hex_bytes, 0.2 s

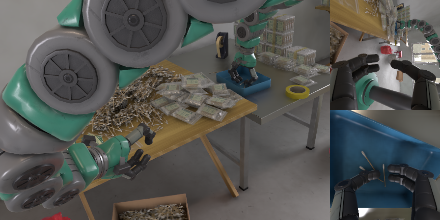R 264 573 1140, -8 99 13, -70 -15 69, 14, tips 0 -18 129, 12 13 130, -12 14 131. L -87 406 531, 55 41 73, 46 -88 14, 21, tips 0 20 130, 12 -19 130, -12 -18 131. Camera 1029, -6 50 86, 99 12 0

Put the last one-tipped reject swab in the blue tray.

7F383868B800800800B9E80078F7FD80087680080086F7FF800800800800800800D4B800800800800800800800800800
